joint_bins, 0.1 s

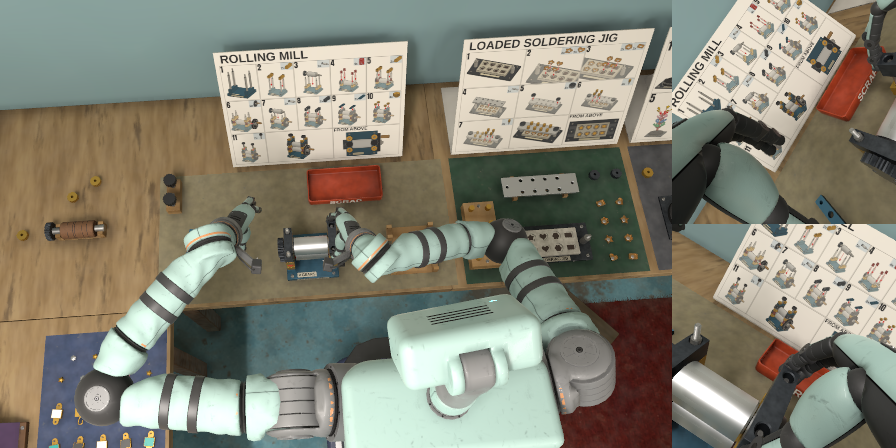R joints 71 8 -61 109 67 -123 142, 400 151 142, 0 34 -94, 100 0 0, 66, tips 13 0 105, 18 79 106, 4 79 105. L joints 5 95 12 131 102 -70 47, 407 320 211, -1 -1 -100, -94 34 0, 81, tips 13 9 104, 18 -88 105, 3 -88 106. Torso joints 228. Base. Camera 15 183 1364, 32 -3 -95, -8 -100 1

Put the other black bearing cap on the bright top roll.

126 129 126 127 124 132 126 163 128 128 128 128 128 128 128 128 128 128 128 128 128 128 128 128 254 128 128 128 128 128 128 128 128 128 128 128 128 128
